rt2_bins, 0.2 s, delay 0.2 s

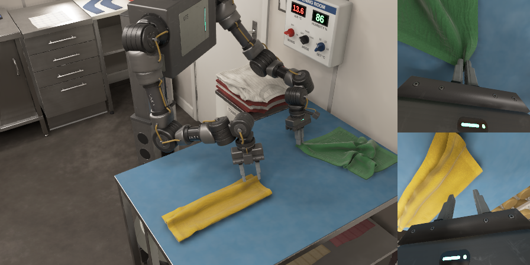R 497 -256 926, 23 -9 -97, 85 50 16, 43. L 556 128 850, 22 -12 -97, -37 -93 4, 6. Base. Camera 948 -1344 1959, -43 70 -58, 87 50 -4

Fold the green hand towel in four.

0 128 128 128 128 128 128 156 107 124 128 128 126 126 238 128 128 128
